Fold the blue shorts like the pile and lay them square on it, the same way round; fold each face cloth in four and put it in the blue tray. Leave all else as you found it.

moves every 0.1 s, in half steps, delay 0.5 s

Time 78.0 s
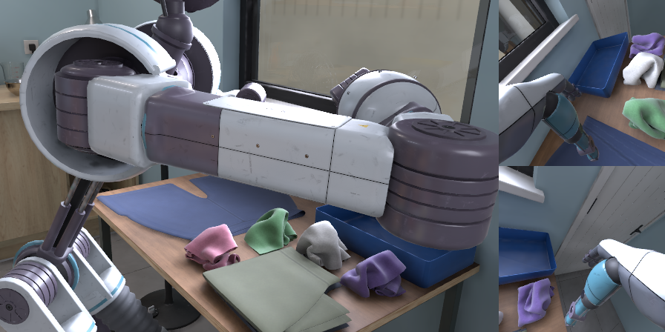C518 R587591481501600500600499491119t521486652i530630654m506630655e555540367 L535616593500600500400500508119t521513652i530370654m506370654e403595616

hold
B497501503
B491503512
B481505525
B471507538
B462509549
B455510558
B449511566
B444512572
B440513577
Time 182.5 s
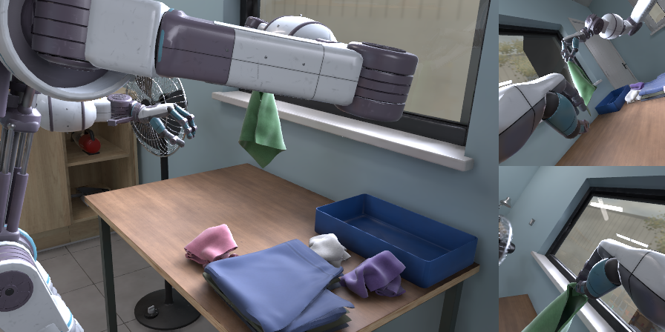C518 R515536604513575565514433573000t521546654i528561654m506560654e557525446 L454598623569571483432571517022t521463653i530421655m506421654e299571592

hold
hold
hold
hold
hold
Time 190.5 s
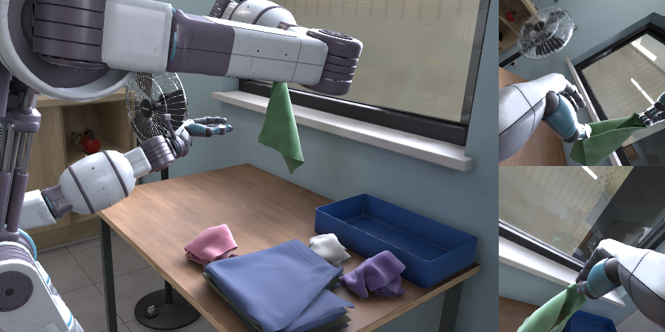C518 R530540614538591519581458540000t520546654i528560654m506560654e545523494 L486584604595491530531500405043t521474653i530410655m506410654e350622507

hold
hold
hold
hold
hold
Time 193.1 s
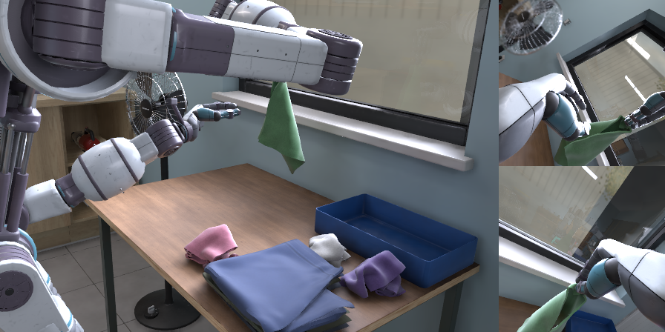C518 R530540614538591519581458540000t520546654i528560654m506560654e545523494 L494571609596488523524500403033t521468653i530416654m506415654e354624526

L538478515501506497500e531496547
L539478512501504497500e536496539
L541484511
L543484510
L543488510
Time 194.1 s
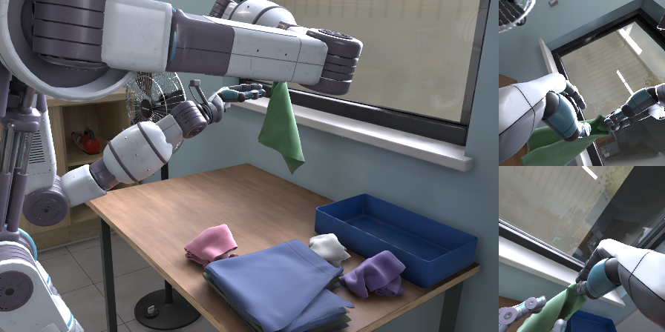C518 R530540614538591519581458540000t520546654i528560654m506560654e545523494 L513558616597483514514500401035t521470653i530415654m506415654e371624549

L511500503e512500505
L504498502e504500502
hold
hold
hold
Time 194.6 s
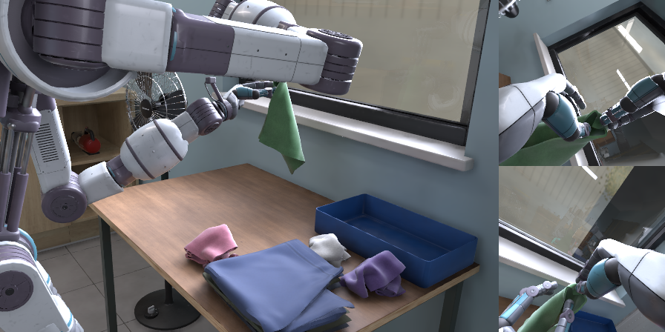C518 R530540614538591519581458540000t520546654i528560654m506560654e545523494 L523557619597483514514500401035t521470653i530415654m506415654e381623553

hold
hold
hold
hold
hold
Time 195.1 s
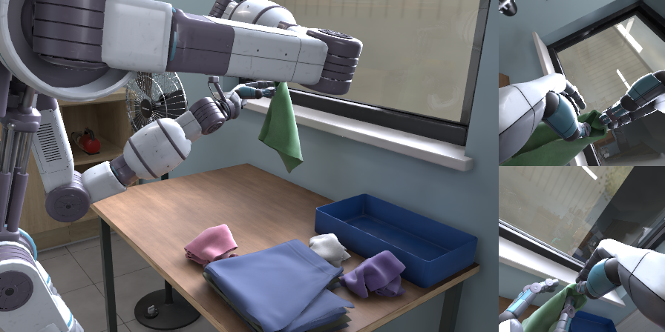C518 R530540614538591519581458540000t520546654i528560654m506560654e545523494 L525557619598483514514500401035t521470653i530415654m506415654e382623554

hold
hold
hold
hold
hold
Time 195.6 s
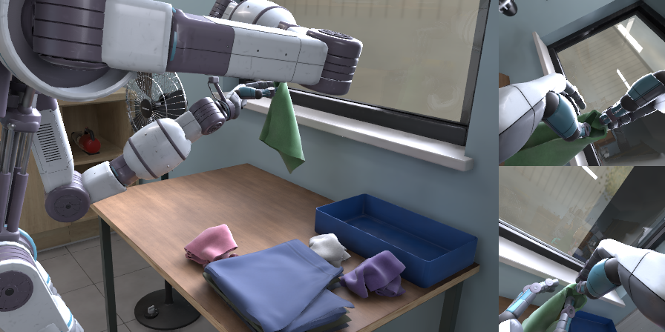C518 R530540614538591519581458540000t520546654i528560654m506560654e545523494 L525557619598483514514500401035t521470653i530415654m506415654e382623554

hold
hold
hold
hold
hold
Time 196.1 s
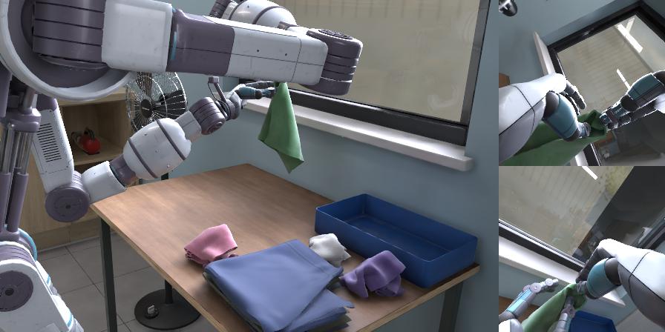C518 R530540614538591519581458540000t520546654i528560654m506560654e545523494 L525557619598483514514500401035t521470653i530415654m506415654e382623554

hold
hold
hold
hold
hold
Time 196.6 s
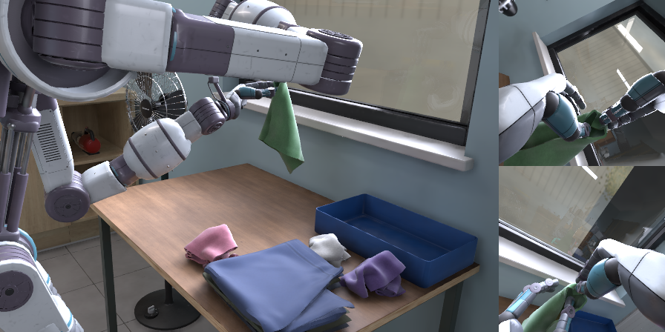C518 R530540614538591519581458540000t520546654i528560654m506560654e545523494 L525557619598483514514500401035t521470653i530415654m506415654e382623554

hold
hold
hold
hold
hold
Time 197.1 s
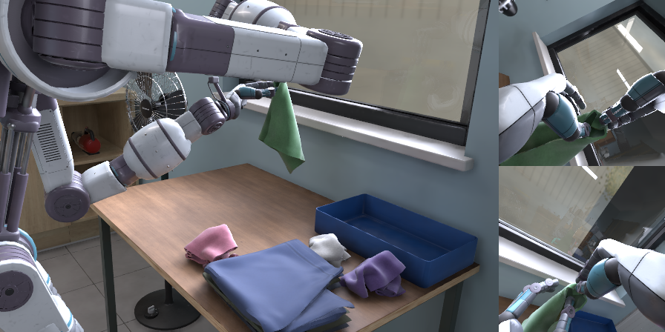C518 R530540614538591519581458540000t520546654i528560654m506560654e545523494 L525557619598483514514500401035t521470653i530415654m506415654e382623554

hold
hold
hold
hold
hold
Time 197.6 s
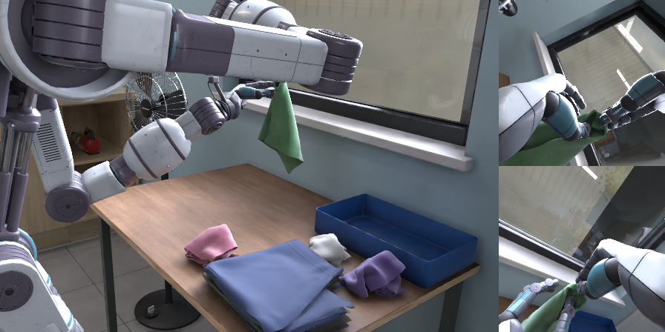C518 R530540614538591519581458540000t520546654i528560654m506560654e545523494 L525557619598483514514500401035t521470653i530415654m506415654e382623554

hold
hold
hold
hold
hold
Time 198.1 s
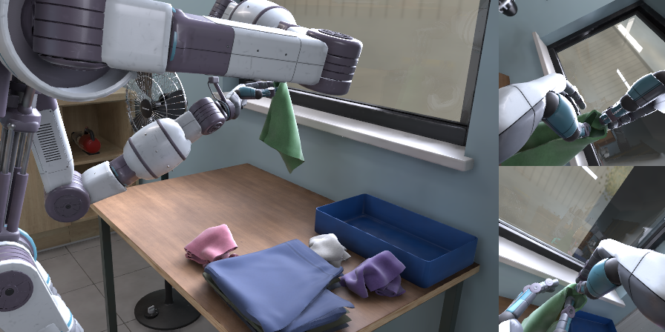C518 R530540614538591519581458540000t520546654i528560654m506560654e545523494 L525557619598483514514500401035t521470653i530415654m506415654e382623554

hold
hold
hold
hold
L500508500
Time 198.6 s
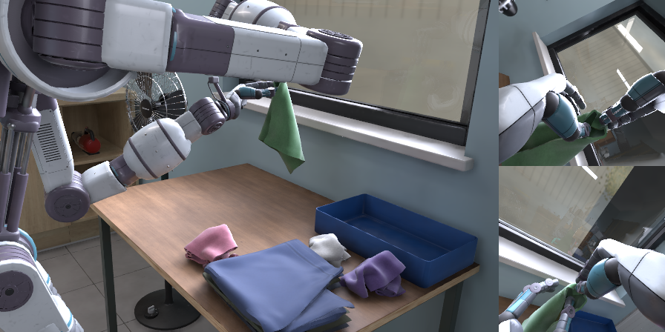C518 R530540614538591519581458540000t520546654i528560654m506560654e545523494 L525557619598483514514500401035t521470653i530415654m506415654e382623554

L499514503
L500522504
L500526504
L498534505500502500500
L499536507
L498536508498502501500e485502495
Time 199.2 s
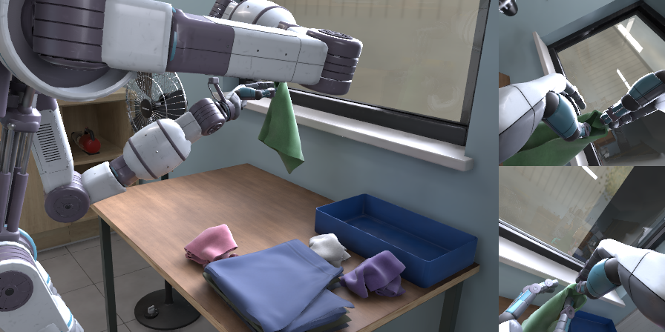C518 R530540614538591519581458540000t520546654i528560654m506560654e545523494 L525558619598483514514500401035t521470653i530415654m506415654e382623553

L498536508499502503500e482500505
L496536509500504504500e476498514
L494536510499504507500
L494534510499504507500
L494534510498504505500
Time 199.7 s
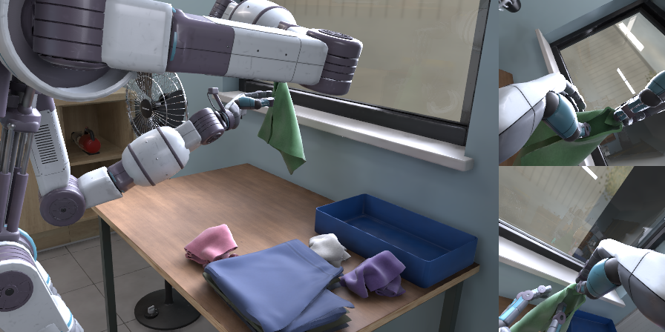C518 R530540614538591519581458540000t520546654i528560654m506560654e545523494 L525566621598483513513500401035t521470653i530415654m506415654e380624549

L494532510498504505500
L494528510498504505500
L496522509500504504500
L497516506
L498508504501502502500
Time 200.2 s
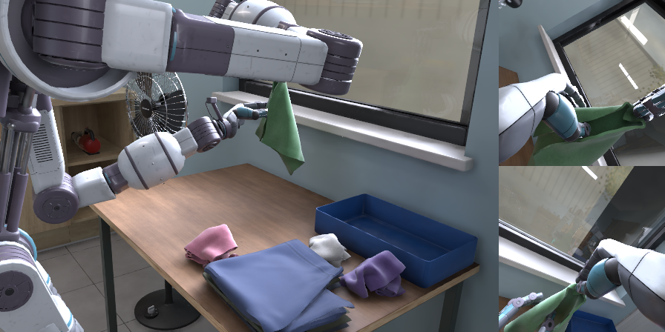C518 R530540614538591519581458540000t520546654i528560654m506560654e545523494 L524575623599487510510500400035t521470653i530415654m506415654e375624552

hold
L500500500
hold
hold
hold
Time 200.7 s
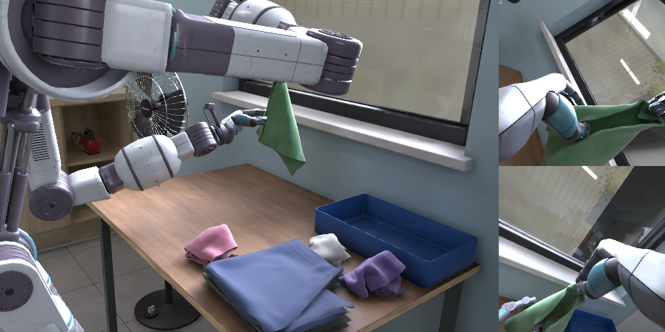C518 R530540614538591519581458540000t520546654i528560654m506560654e545523494 L522581625599491507507500400035t521470653i530415654m506415654e370623555

hold
hold
hold
hold
hold
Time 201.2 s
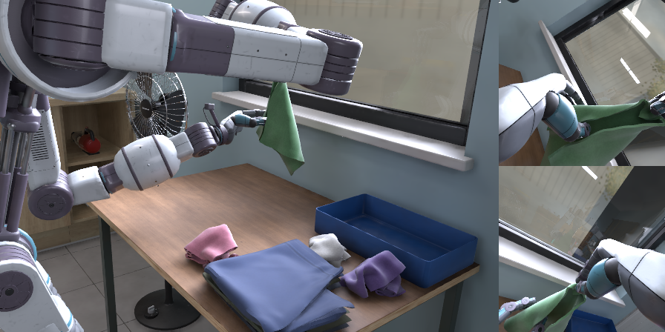C518 R530540614538591519581458540000t520546654i528560654m506560654e545523494 L522581625599491506506500400035t521470653i530415654m506415654e370622556

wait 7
Le497498506
L497502499498494501500
L494504501499490503500
L493506499499484503500
L491508500499480503500
L490512499499476503500e537514424
L488514500498472505500e540510424
L487514501498472505500e537506440
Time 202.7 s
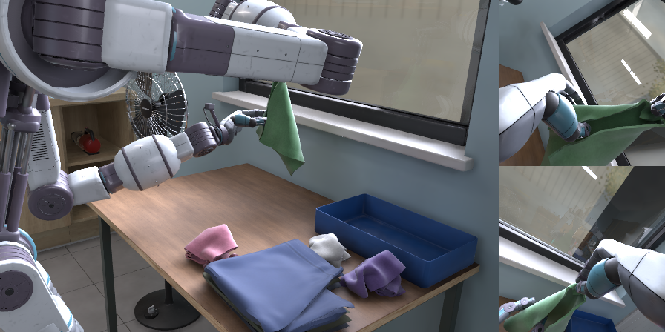C518 R530540614538591519581458540000t520546654i528560654m506560654e545523494 L522582625599492509509500400035t521470653i530415654m506415654e370623555

L488512500499472503500e528502461
L488514500499472503500e521502481
L490512499498472504500e521500493
L490516499498472504500e520498503
L492514498499472503500e519498510
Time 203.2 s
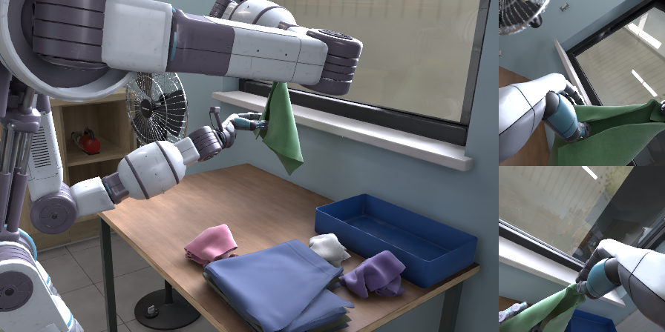C518 R530540614538591519581458540000t520546654i528560654m506560654e545523494 L519585626596496529529500404035t521470653i530415654m506415654e377626540

L492516498499474503500e519498517
L492514498498476501500e516498521
L496510500498482501500e515496522
L497508499498486501500e512496516
hold
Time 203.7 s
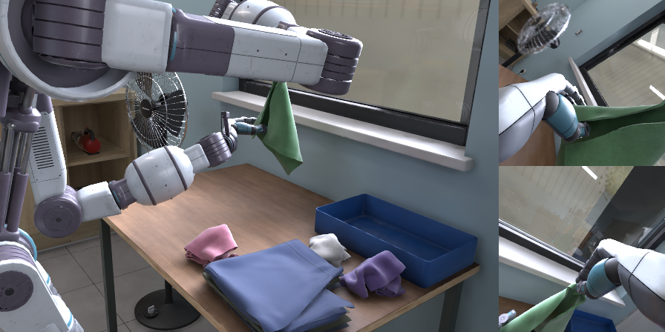C518 R530540614538591519581458540000t520546654i528560654m506560654e545523494 L515588627586499551551500414035t521470653i530415654m506415654e383626535

hold
hold
hold
hold
hold
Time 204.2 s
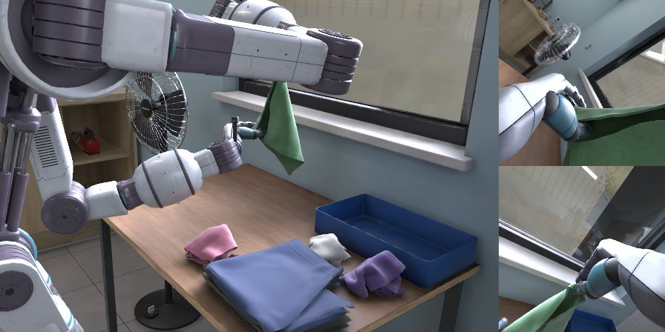C518 R530540614538591519581458540000t520546654i528560654m506560654e545523494 L513592627576500565565500424035t521470653i530415654m506415654e387625539

hold
hold
hold
hold
hold
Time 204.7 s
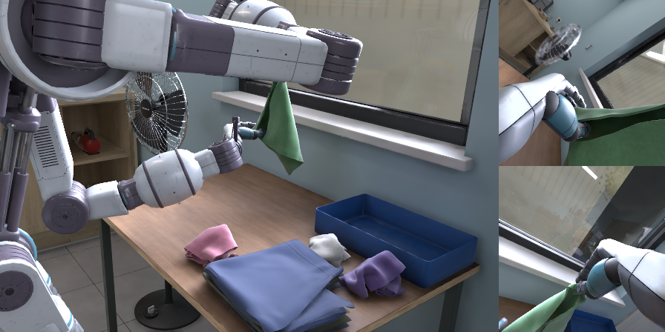C518 R530540614538591519581458540000t520546654i528560654m506560654e545523494 L513592627576500565565500424035t521470653i530415654m506415654e387625539

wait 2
L494500501500494500500e501500506
L488502500501490502500e503498514
L485502497501484502500e506498522
L484502495500480500500e509496527
L483502494500478500500e516494528
L485500490500476500500e522492527
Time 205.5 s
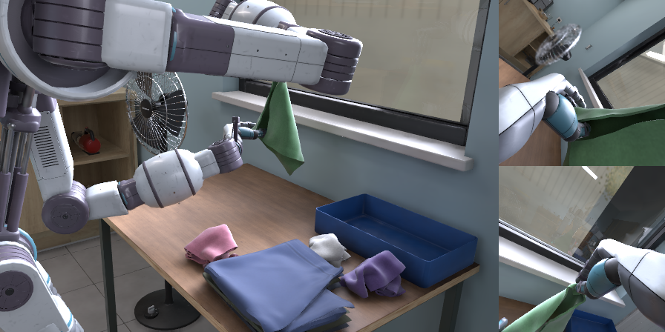C518 R530540614538591519581458540000t520546654i528560654m506560654e545523494 L513592627575500566566500425035t521470653i530415654m506415654e387625539

L487502489500476500500e525492527
L490502490500478500500e525492527
L492502493500482500500e523492524
L494500494500486500500e519494517
L496500498e512496509
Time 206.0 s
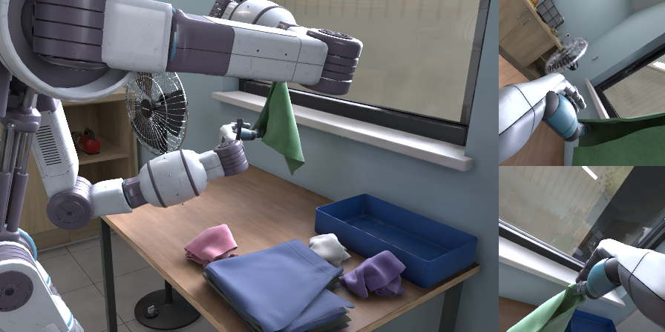C518 R530540614538591519581458540000t520546654i528560654m506560654e545523494 L508592627564500577577500436035t521470653i530415654m506415654e389624545

Le504500502
hold
hold
hold
hold
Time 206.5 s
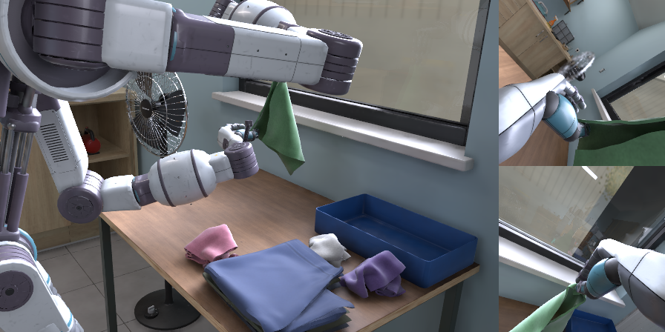C518 R530540614538591519581458540000t520546654i528560654m506560654e545523494 L505592625550500586586500450035t521470653i530415654m506415654e394622551

hold
hold
hold
hold
hold
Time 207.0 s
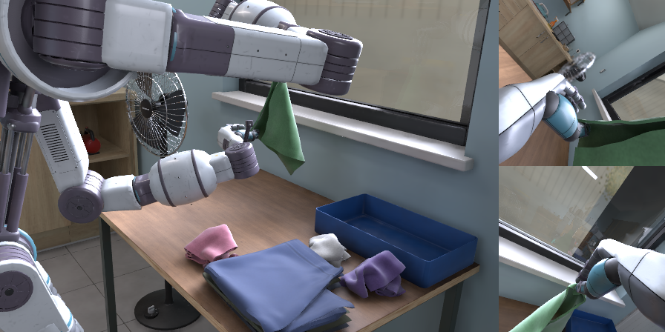C518 R530540614538591519581458540000t520546654i528560654m506560654e545523494 L505592625550500586586500450035t521470653i530415654m506415654e394622551

hold
hold
hold
hold
hold
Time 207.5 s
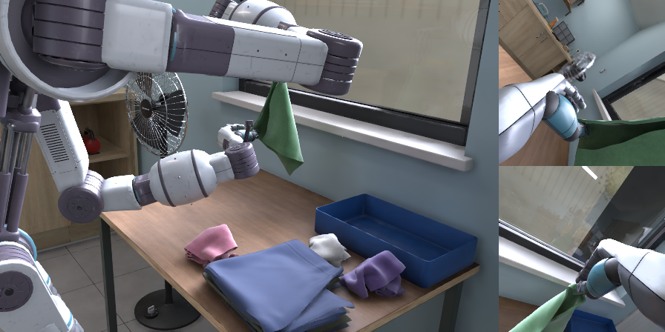C518 R530540614538591519581458540000t520546654i528560654m506560654e545523494 L505592625550500586586500450035t521470653i530415654m506415654e394622551

hold
hold
hold
hold
hold
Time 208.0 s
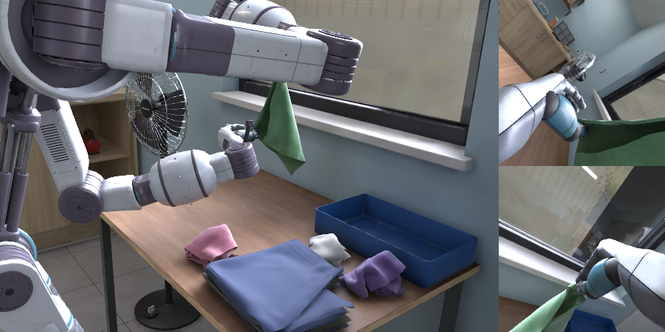C518 R530540614538591519581458540000t520546654i528560654m506560654e545523494 L505592625550500586586500450035t521470653i530415654m506415654e394622551

hold
hold
hold
hold
hold
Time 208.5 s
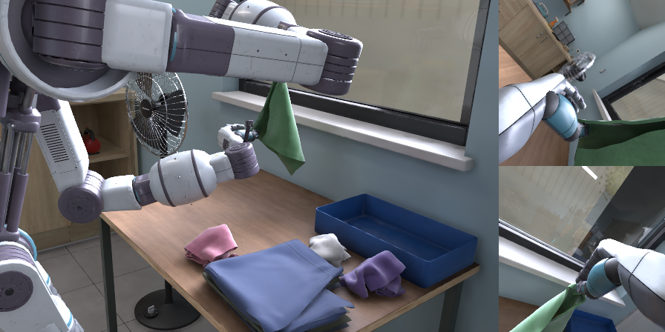C518 R530540614538591519581458540000t520546654i528560654m506560654e545523494 L505592625550500586586500450035t521470653i530415654m506415654e394622551

hold
hold
L501498497t500498500i500502500m500502500
L499496494t500496500i500504500m500504500
L500496491t500496500i500504500m500504500
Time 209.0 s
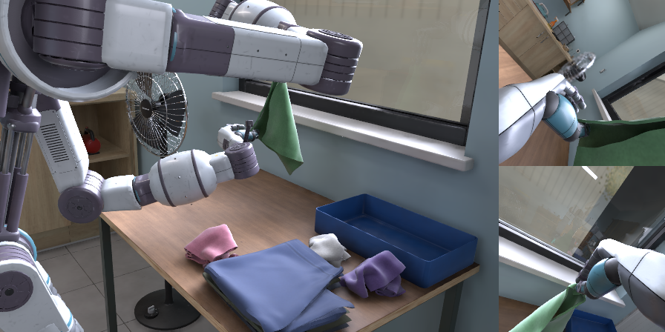C518 R530540614538591519581458540000t520546654i528560654m506560654e545523494 L505592625550500586586500450035t521470653i530415654m506415654e394622551

L499496489t500496500i500504500m500504500
L500494488t500497500i500504500m500504500
L499492487500498500500t500497500i500504500m500504500
L499492487t500497500i500505500m500505500
L499492489t500497500i500505500m500505500
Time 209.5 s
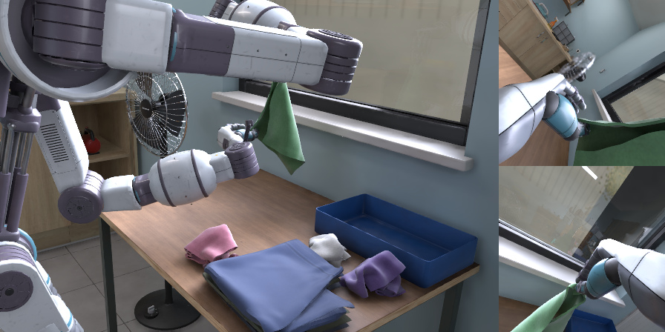C518 R530540614538591519581458540000t520546654i528560654m506560654e545523494 L505592624550500586586500450029t521467653i530418654m506417654e394622551

L500494491t500496500i500505500m500505500
L501496493t500496500i500505500m500505500
Lt500496500i500505500m500505500
L499500498t500496500i500505500m500505500
Lt499496500i500505500m500505500
